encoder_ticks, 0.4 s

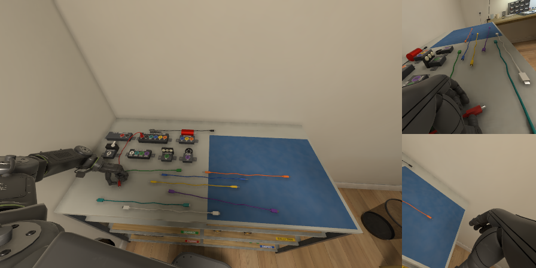R joints 116 113 -92 133 85 -78 20, 343 -418 365, 0 0 -100, 100 1 0, 81, tips 13 -10 103, 18 89 104, 3 90 105, -11 90 102, -24 88 86. L joints 47 67 -96 50 156 -69 -94, 344 458 5, -36 -27 -89, -60 80 0, 12, tips 14 -21 90, 14 -56 91, 5 -37 62, -8 -34 56, -18 -33 50. Torso joints 854. Base. Head 14 47. Camera 129 19 674, 66 16 -73, 23 -97 0
3369,3335,1006,3562,3018,1158,2276,81,13,-10,103,18,89,104,3,90,105,-11,90,102,-24,88,86,2579,2806,952,2622,3823,1267,973,12,14,-21,90,14,-56,91,5,-37,62,-8,-34,56,-18,-33,50,854,0,0,2048,2203,2582

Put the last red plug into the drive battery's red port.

3369,3334,1005,3562,3018,1158,2276,81,13,-10,103,18,89,104,3,90,105,-11,90,102,-24,88,86,2575,2799,953,2612,3825,1264,969,12,14,-23,90,14,-57,91,5,-37,63,-8,-34,55,-18,-32,50,854,0,0,2048,2203,2582
